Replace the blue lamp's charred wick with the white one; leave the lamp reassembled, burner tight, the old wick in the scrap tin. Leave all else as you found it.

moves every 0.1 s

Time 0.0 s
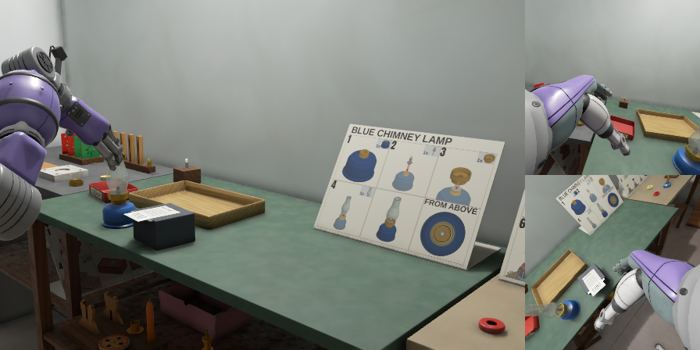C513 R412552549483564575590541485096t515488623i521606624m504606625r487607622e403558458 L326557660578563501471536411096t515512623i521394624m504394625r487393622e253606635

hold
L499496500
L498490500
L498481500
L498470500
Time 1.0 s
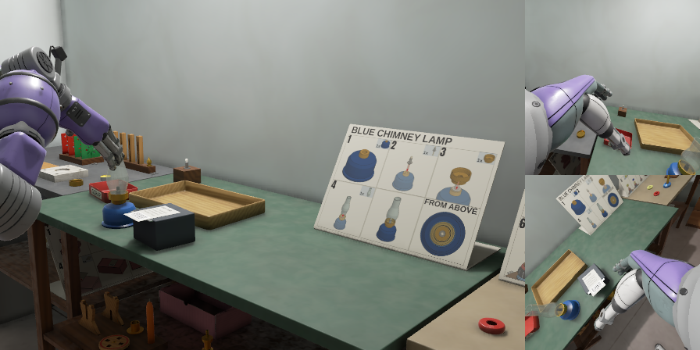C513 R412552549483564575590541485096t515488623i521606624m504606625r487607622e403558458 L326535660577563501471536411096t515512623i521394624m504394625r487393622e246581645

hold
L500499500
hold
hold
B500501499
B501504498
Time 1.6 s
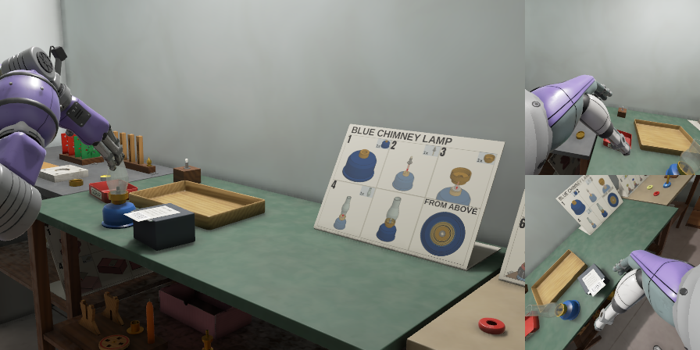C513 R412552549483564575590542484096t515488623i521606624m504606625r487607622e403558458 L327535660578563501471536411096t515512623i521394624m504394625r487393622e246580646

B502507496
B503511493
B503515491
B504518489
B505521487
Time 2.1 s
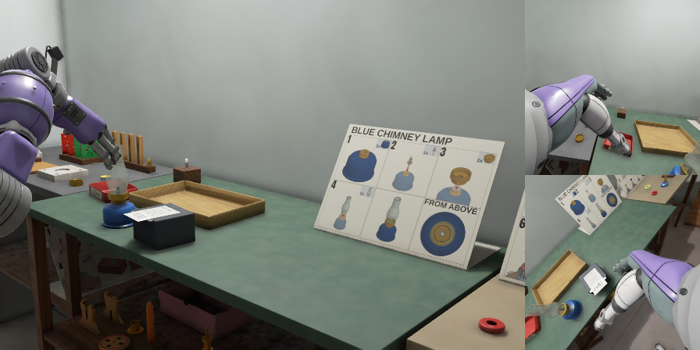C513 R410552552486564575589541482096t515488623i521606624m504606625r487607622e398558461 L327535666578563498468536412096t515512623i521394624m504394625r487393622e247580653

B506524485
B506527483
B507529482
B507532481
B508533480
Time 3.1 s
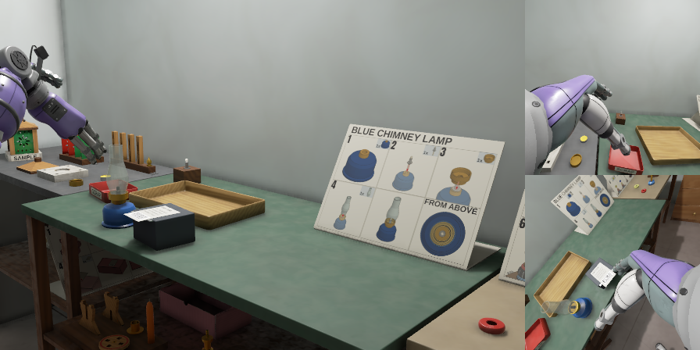C513 R398552567498564577585542468096t515488623i521606624m504606625r487607622e374558478 L335535693576563486455536418096t515512623i521394624m504394625r487393622e253580691

B509539476
B509538477
B509538477
B509538477
B509536477
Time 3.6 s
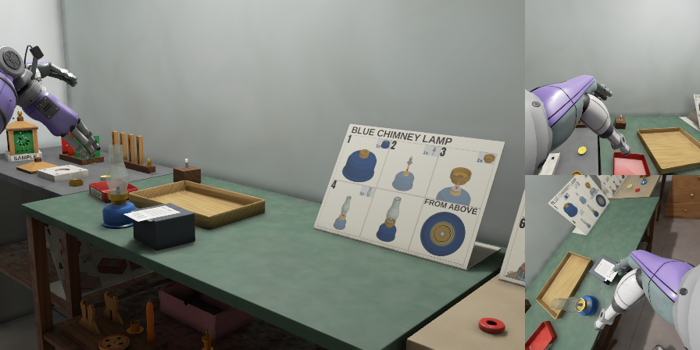C513 R393552577504564577582541461096t515488623i521606624m504606625r487607622e360558491 L341535708575563480448536422096t515512623i521394624m504394625r487393622e259580713

B508533479
B508532480
B507529482
B506527484
B506525485
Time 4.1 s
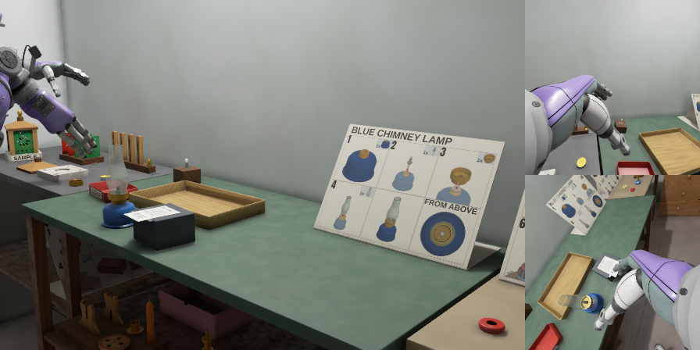C513 R390552584510564576579541455096t515488623i521606624m504606625r487607622e351558501 L346535719573563474443536426096t515512623i521394624m504394625r487393622e265580730

B505522487
B504518489
B503514491
B503511493
B502507495
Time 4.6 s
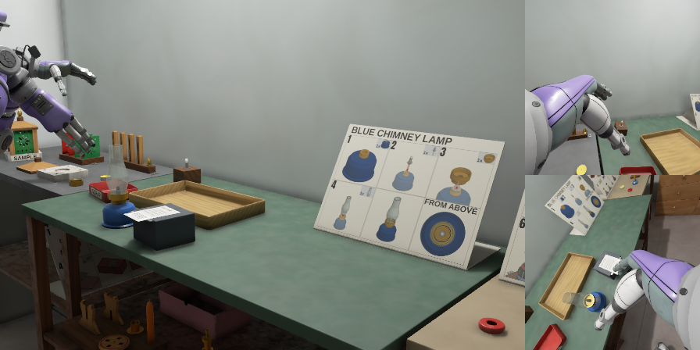C513 R388552588512564576577541452096t515488623i521606624m504606625r487607622e346558507 L350535724572563472440536428096t515512623i521394624m504394625r487393622e269580739

B501504498
hold
hold
hold
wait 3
Li501500500r500511501
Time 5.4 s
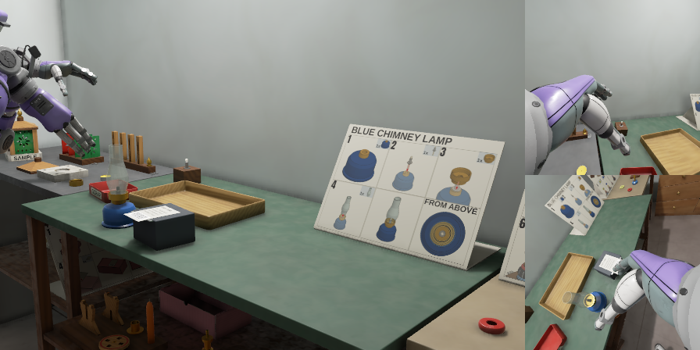C513 R388552589512564576577541452096t515488623i521606624m504606625r487607622e345558508 L350535724572563472440536428096t515512623i521394624m504394625r487393622e270580740

Li502500500m501500500r500542494
Lm502500500r502564467
Li502500500r503551448
Lr502524455
Lr501503476
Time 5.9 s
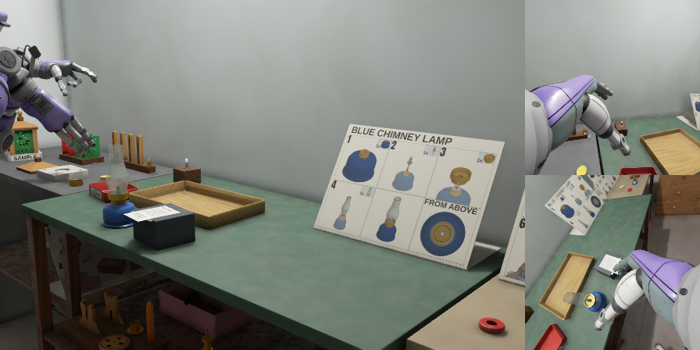C513 R388552589512564576577541452096t515488623i521606624m504606625r487607622e345558508 L350535724572563472440536428096t515512623i524395624m506394625r490460575e270580740

Lr500500492
Lr500500496
Lr500500498
L502501499499500500500
L506503498498500500500
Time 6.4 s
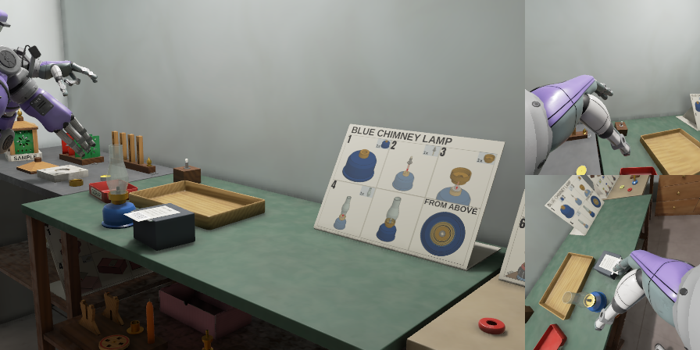C513 R388552589512564576577541452096t515488623i521606624m504606625r487607622e345558508 L350535724572563471440536428096t515512623i524395624m506394625r490460566e270580740

L510505497497500500500e507502499
L514507496496499500500e509503499
L518510494495499501500e511502499
L521512492494500501500e511503499
L524514489493500500500e513504498
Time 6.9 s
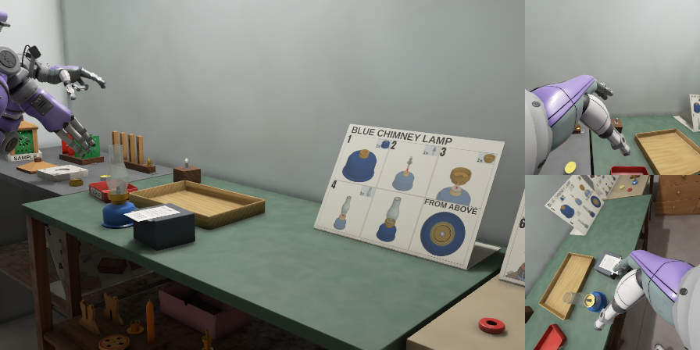C513 R388552589512564576577541452096t515488623i521606624m504606625r487607622e345558508 L358539721572561467440529425096t515512623i524395624m506394625r490460566e274581740

L528516486492500500500e514504498
L530517482492500501500
L531518479492500501500
L532520475492500501500e521503496
L532521470493501501500e519501497
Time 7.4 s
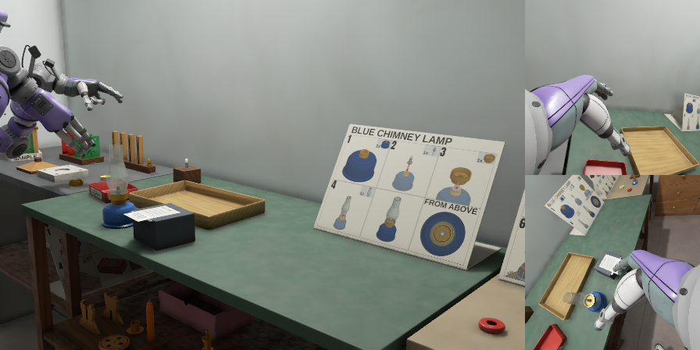C513 R388552589512564576577541452096t515488623i521606624m504606625r487607622e345558508 L375549711571557458440517422096t515512623i524395624m506394625r490460566e284583739

L530522467493502501500e520501496
L530524462493502501500e522501495
L528525460494502500500e522499494
L525525457495503500500e522498494
L522527454496504501500e523497493
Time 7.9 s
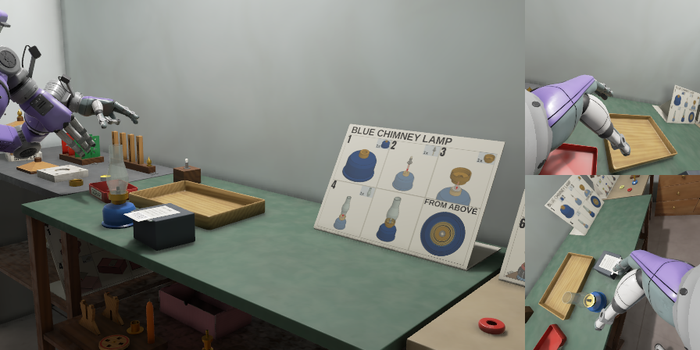C513 R388552589512564576577541452096t515488623i521606624m504606625r487607622e345558508 L390561690568552449437507423096t515512623i524395624m506394625r490460566e296583736

L519528453497504501500e522495493
L515528454497505501500e521494493
L510529455498505501500e520493493
L506529458498505501500e519493492
L503529459499506501500e517492493
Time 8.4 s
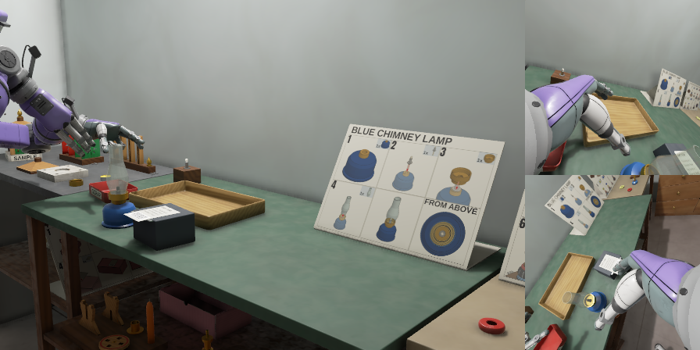C513 R388552589512564576577541452096t515488623i521606624m504606625r487607622e345558508 L398577665563551441430502428096t515512623i524395624m506394625r490460566e308580732

L501529464500506501500e516491493
L498528467500505502500e515491494
L496526472500505502500e513491494
L494525475501505501500e512491494
L494523480501504501500e510492495
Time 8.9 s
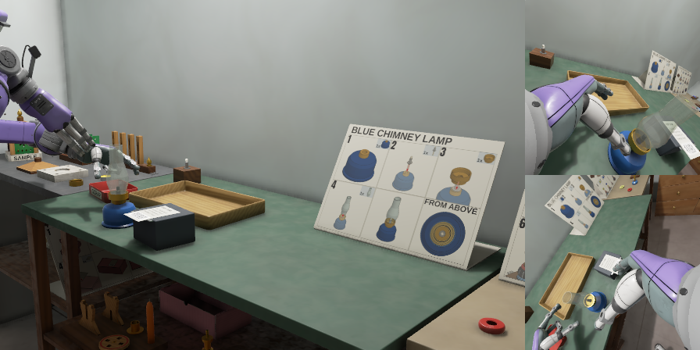C513 R388552589512564576577541452096t515488623i521606624m504606625r487607622e345558508 L396591648556552435424501435096t515512623i524395624m506394625r490460566e316575728

L494520484501504502500e508493496
L495517488501504502500e506493497
L495514490e506494497
L496510493500502501500e504496498
L497506496e502497499
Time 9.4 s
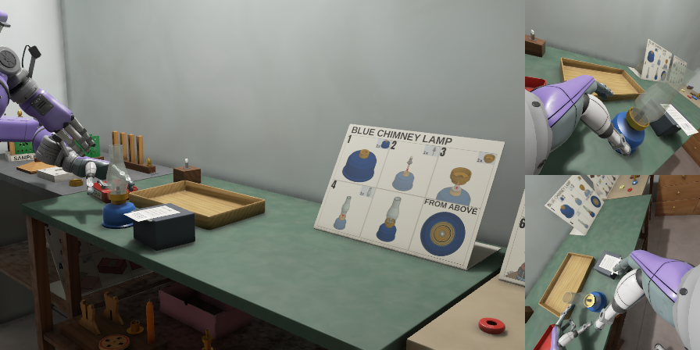C513 R388552589512564576577541452096t515488623i521606624m504606625r487607622e345558508 L393600641550554433420500440096t515512623i524395624m506394625r490460566e319572726

L499503499
hold
hold
hold
L501503498
L503506495
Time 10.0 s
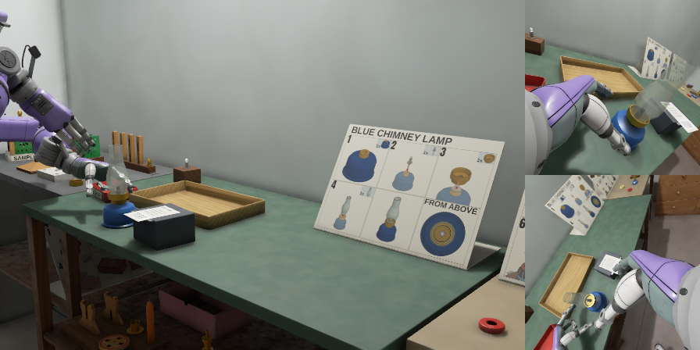C513 R388552589512564576577541452096t515488623i521606624m504606625r487607622e345558508 L393601640550554433420500440096t515512623i524395624m506394625r490460566e320572726

L506512491
L508517488501501500500
L510519487
L510517486e512510486
L509514486e512507486
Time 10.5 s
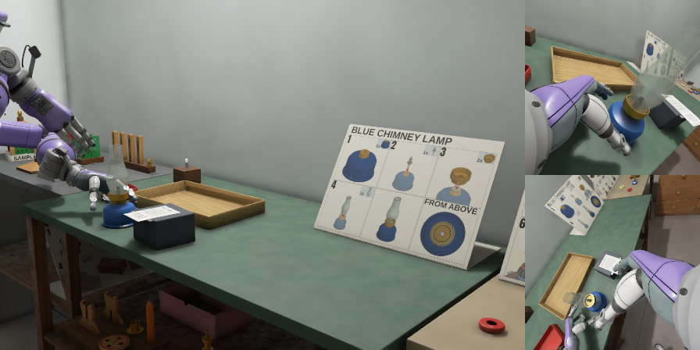C513 R388552589512564576577541452096t515488623i521606624m504606625r487607622e345558508 L398610634549555433419500441096t515512623i524395624m506394625r490460566e325578720

L508510488e510506487
L507507490e508505490
L506504492t500497501i500506501m500503500
L504503494t500492501i500511501m500508500
L503501497t500488501i500514501m500512500e500507496
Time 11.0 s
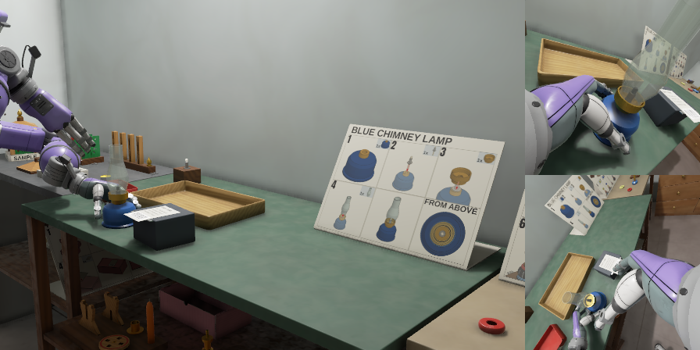C513 R388552589512564576577541452096t515488623i521606624m504606625r487607622e345558508 L401613629549555433419500441095t515509624i524401625m506397625r490460566e329581715

Lt500488500i500512500m500512500
Lt500489500i500499500m500512500
Lt500493501i499503500m500501500
L500500500t500480502i499511501m500507500r500500497
Lt501467500i499519501m500514499
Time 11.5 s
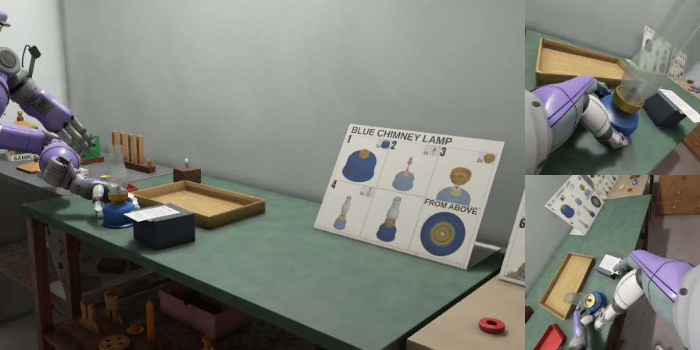C513 R388552589512564576577541452096t515488623i521606624m504606625r487607622e345558508 L402613628549555433419500441081t515501625i524406625m506405625r490460564e329582714

Lt502463499i499519501m500517499r500500497
Lt502463497i499520500m500518498r500500497
hold
Lr500500497
Lr500499497
hold
Lr500499497
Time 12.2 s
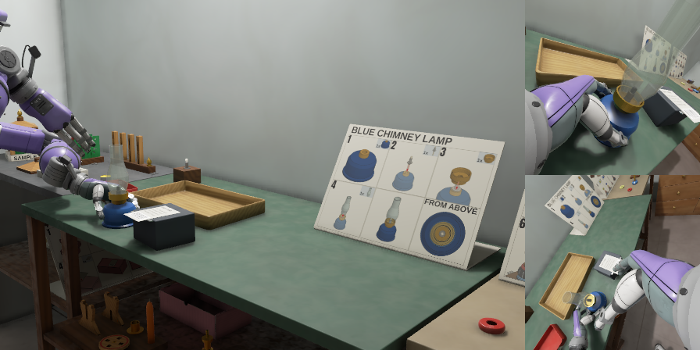C513 R388552589512564576577541452096t515488623i521606624m504606625r487607622e345558508 L402613629549555433419500441079t515501625i524407625m506406625r490459557e329582714

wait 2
Lr500499499
Ri501500500r500492501
Ri502500500m501500500r500462496
Rm502500500r502437471
Ri502500500m502500500r502446450
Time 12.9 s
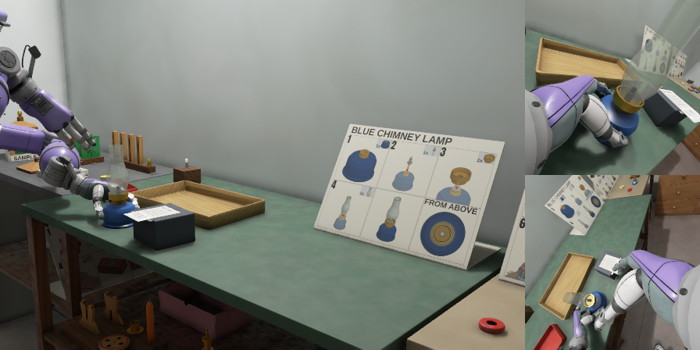C513 R388552589512564576577541452096t515488623i523605624m505606625r488553606e345558508 L402613629549555433419500441079t515501625i524407625m506406625r490458556e329582714

Rr503472454
Rr501495472
Rr500500490
Rr500501495
R501500502t500505501i500492501m500494500
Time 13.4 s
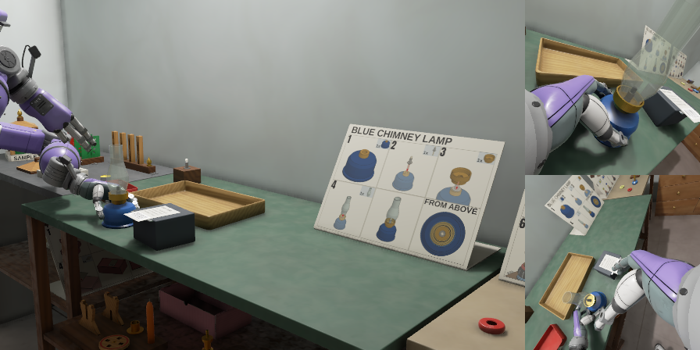C513 R388552589512564576577541452096t515488623i524605624m506606625r490540567e345558508 L402613629549555433419500441079t515501625i524407625m506406625r490458556e329582714

R502499504498499499500t500511501i500486501m500489500
R504499509496497497500t500511501i500486500m500488500
R506498515494495495500t500513500i500489500m500488500
R509499521491493494500t500512500i500488500m500488500
R511500526489492493500t500513500i500494500m500488500
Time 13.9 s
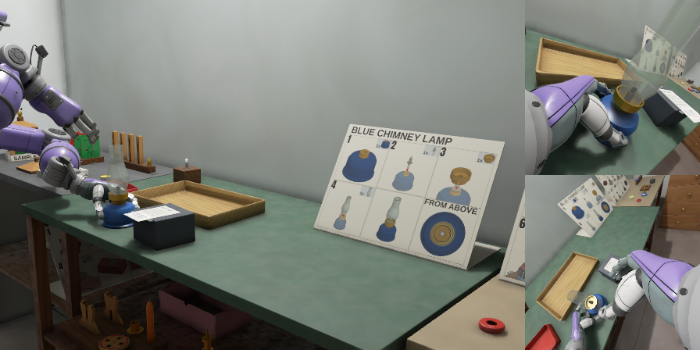C513 R391552596511572569584530455064t515506624i524584625m506587625r490540566e354558515 L402613629549555433419500441079t515501625i524407625m506406625r490458556e329582714

R512501529489491492500t500506500i500495500m500494500e526493528
R512503531489491492500t500504500i500497500m500495500e521491524
R512505531489491492500t500499500i500499500m500499500e519492524
R512507530489492492500t500509499i500495499m500495499r500500499
R511508528490493493500t500501500i500499500m500498500r500500501
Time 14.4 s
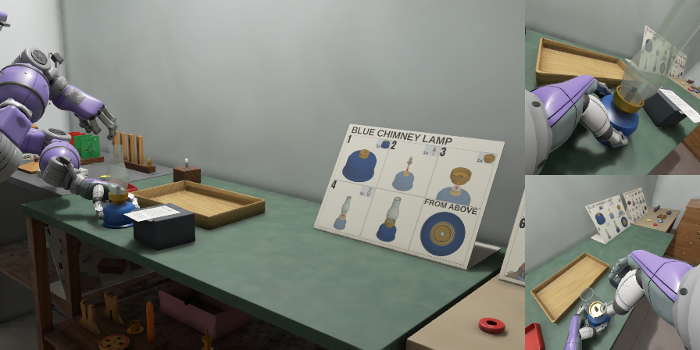C513 R398555612512583554594508466049t515515624i524579625m506580625r490540566e366554530 L402613629549555433419500441079t515501625i524407625m506406625r490458556e329582714

R509508525492493494500t500506500i500496500m500496500r500500499
R507507519494495495500t500499500i500501500m500500501r500500501
R505505512496497497500t500499500i500501500
R503502506m500501500
R501501502
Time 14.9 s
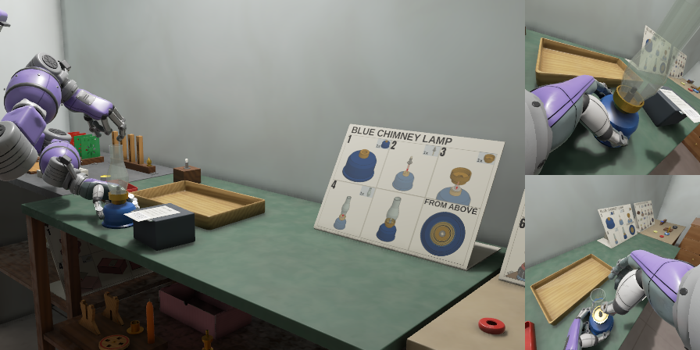C513 R401558619514587548596500472050t515515624i524579625m506579626r490540567e371554538 L402613629549555433419500441079t515501625i524407625m506406625r490458556e329582714

R500501500500500500500
hold
R500500500
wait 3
R500503501
R501506503
R502512507
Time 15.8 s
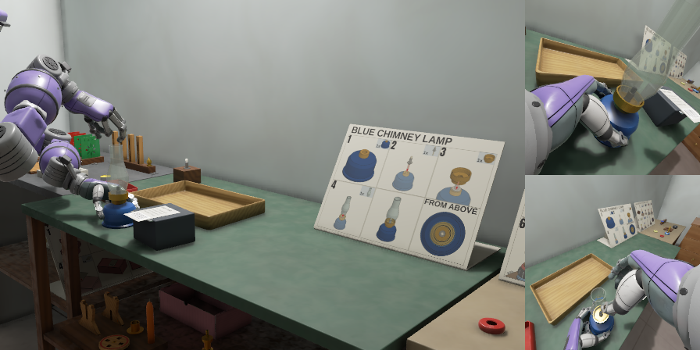C513 R401559620514587548596500472050t515514624i524579625m506579625r490540567e371555538 L402613629549555433419500441079t515501625i524407625m506406625r490458556e329582714

R503517510
R503520511
R503520511
R502516509
R502512507t500503500i500497500m500497500
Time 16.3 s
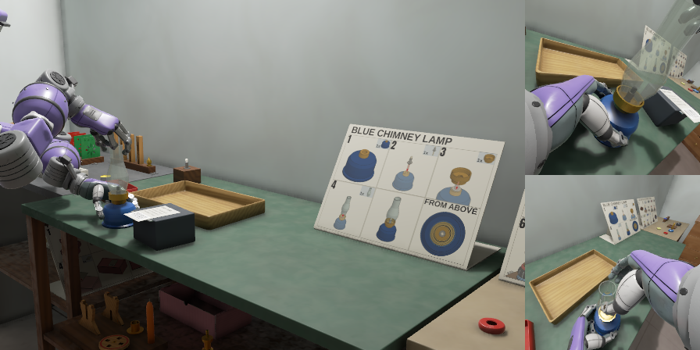C513 R402569625514587548596500472050t515514624i524579625m506579625r490540567e372559541 L402613629549555433419500441079t515501625i524407625m506406625r490458556e329582714

R501507504t500509500i500492500m500491500
R501504502t500512500i500488500m500488500
Rt500511500i500488500m500488500
Rt500510500i500488500m500488500
Rt500501499i500501500m500499499r500500499
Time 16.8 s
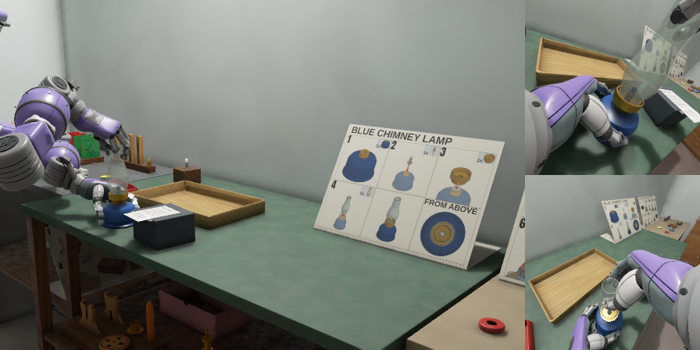C513 R403571626514587548596500472030t515522625i524567626m506568627r490540567e373560541 L402613629549555433419500441079t515501625i524407625m506406625r490458556e329582714

Rt500507498i499501499m500499498r500500498
Rt501513497i499500499m500497497r500500497
Rt501512498i499497499r500500497
Rt501511498i499494499m500492498r500500497
Rr500500497
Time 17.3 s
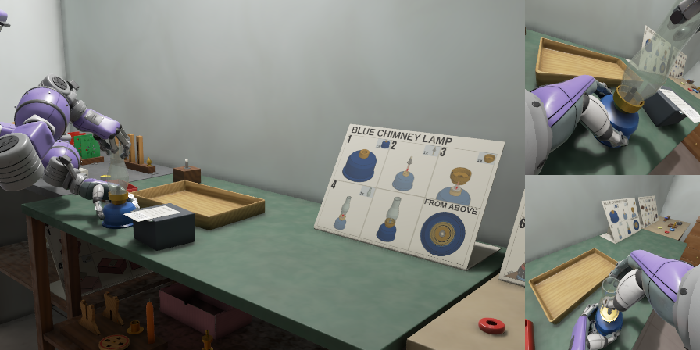C513 R403571626514587548596500472029t516524624i524568625m506569626r490540562e373560541 L402613629549555433419500441079t515501625i524407625m506406625r490458556e329582714

Rr500500497
Rr500500497
R500498500
R500496500r500501497
R500490500
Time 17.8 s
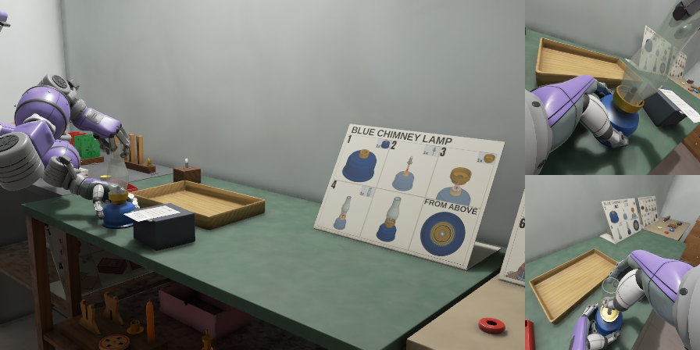C513 R403570626514587548596500472029t515524624i523568625m506568626r490541558e373560542 L402613629549555433419500441079t515501625i524407625m506406625r490458556e329582714

R500483500
R500478500r500501499
R500477500
R500481500e500486502
R500487500t500512498r500501499e499487500
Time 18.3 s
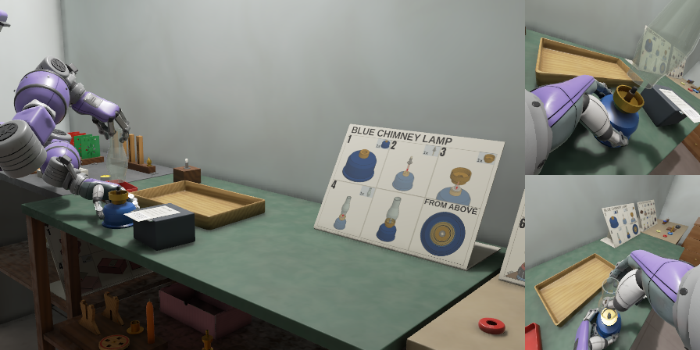C513 R403560626514587548596500472029t515524624i523568625m506568626r490542557e373554544 L402613629549555433419500441079t515501625i524407625m506406625r490458556e329582714

R500493500500500499500
hold
hold
R503499502
R508499506
